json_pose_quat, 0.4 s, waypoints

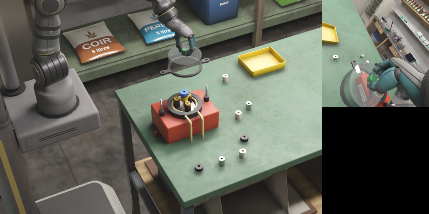R 465 -171 196, -1 0 -100, 47 -88 0, 14, tips 13 25 104, 20 52 105, 4 52 105. Base. Camera -145 -1448 1173, 28 70 -65, 91 -41 -5
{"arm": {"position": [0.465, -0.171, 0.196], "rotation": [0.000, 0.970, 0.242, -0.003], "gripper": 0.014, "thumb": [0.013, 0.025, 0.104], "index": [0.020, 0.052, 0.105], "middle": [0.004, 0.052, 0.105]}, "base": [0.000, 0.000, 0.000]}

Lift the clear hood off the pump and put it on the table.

{"arm": {"position": [0.492, -0.121, 0.101], "rotation": [-0.001, 0.970, 0.243, 0.000], "gripper": 0.000, "thumb": [0.014, 0.040, 0.099], "index": [0.018, 0.044, 0.102], "middle": [0.004, 0.044, 0.102]}}
